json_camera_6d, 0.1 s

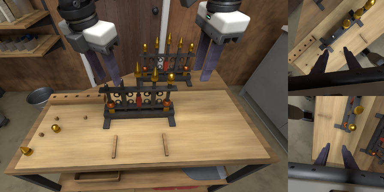R 174 -74 403, 6 67 74, -11 -73 67, 42. L -107 -55 410, 10 58 80, 86 36 -37, 53. Base. Head -3 46. Camera 532, 0 -70 -72
{"right": {"position": [0.174, -0.074, 0.403], "rotation": [-0.992, 0.124, -0.032, -0.113, -0.732, 0.672], "gripper": 0.042}, "left": {"position": [-0.107, -0.055, 0.410], "rotation": [0.501, -0.729, 0.465, 0.859, 0.355, -0.369], "gripper": 0.053}, "base": [0.000, 0.000, 0.000], "head": [-0.053, 0.801]}

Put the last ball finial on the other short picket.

{"right": {"position": [0.155, -0.083, 0.411], "rotation": [-0.920, 0.320, -0.228, -0.390, -0.671, 0.631], "gripper": 0.042}, "left": {"position": [-0.151, -0.031, 0.429], "rotation": [0.459, -0.727, 0.511, 0.885, 0.322, -0.336], "gripper": 0.053}, "base": [0.000, 0.000, 0.000], "head": [-0.050, 0.801]}
